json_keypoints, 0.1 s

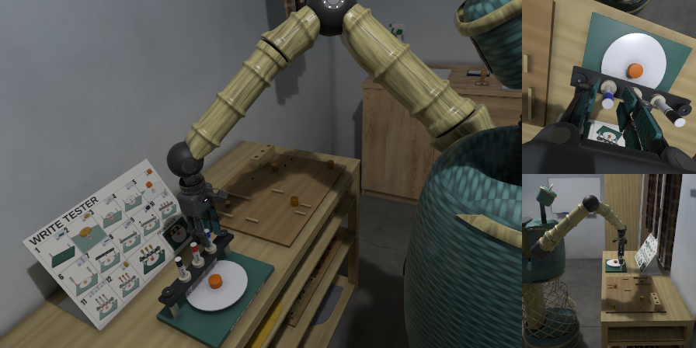R 698 81 161, -1 0 -100, -1 100 0, 40. Base. Camera 105 595 794, 51 -68 -53, -84 -52 -13
{"arm": {"points": [699.4, 80.6, 281.2, 698.2, 51.2, 161.1, 697.5, 111.0, 161.4]}, "base": [0.0, 0.0, 0.000]}

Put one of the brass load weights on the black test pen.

{"arm": {"points": [698.8, 81.0, 287.0, 697.7, 51.7, 166.9, 696.9, 111.5, 167.2]}}
